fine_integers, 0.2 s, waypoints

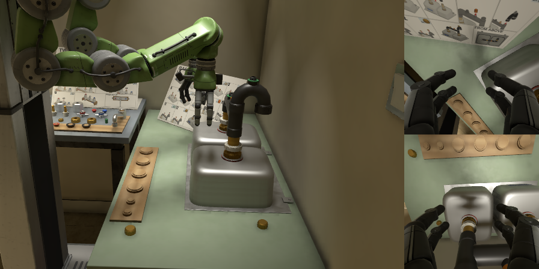R 466 7 263, 1 1 -100, 2 100 1, 95, tips 18 -57 147, 18 54 147, -18 54 147, -18 -54 147. L 438 404 185, 0 0 -100, 83 -56 0, 58, tips 19 37 146, 18 -37 146, -18 -37 147, -18 37 147. Base. Camera 424 -1051 637, 4 92 -38, 100 -2 5
46576,723,26286,380,31323,131,9537,1840,-5725,14709,1842,5412,14680,-1842,5364,14694,-1842,-5361,14688,43791,40447,18482,27713,14748,0,5812,1873,3695,14629,1842,-3717,14639,-1842,-3718,14698,-1842,3677,14658,0,0,0

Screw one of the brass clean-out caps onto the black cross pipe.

45991,-4810,23299,386,31400,-2,8084,1840,-5081,14709,1842,4269,14680,-1842,4271,14694,-1842,-4268,14688,43784,40438,18511,27726,14762,3,5804,1921,3692,14629,1842,-3697,14640,-1842,-3796,14700,-1842,3707,14661,18,4,0
